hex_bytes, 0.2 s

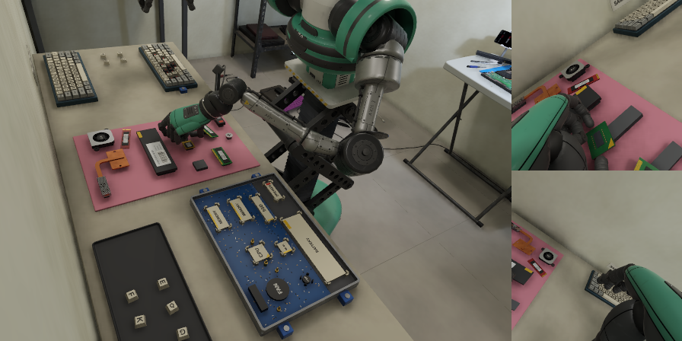R -174 330 932, 0 100 0, -90 0 -44, 96, tips 15 -12 123, 21 106 124, 4 106 125, -13 107 122, -28 104 102. L -120 610 767, -11 97 22, 97 6 23, 26, tips 16 -18 107, 16 -75 108, 6 -44 74, -10 -40 66, -21 -39 59. Base. Camera 620, 9 67 73, 99 -14 0

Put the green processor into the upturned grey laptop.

8008008008008008000008008008008008008008008008008008008008008008007FC80C820800800800BA7800800800800800800800800800800800800800800800800800800
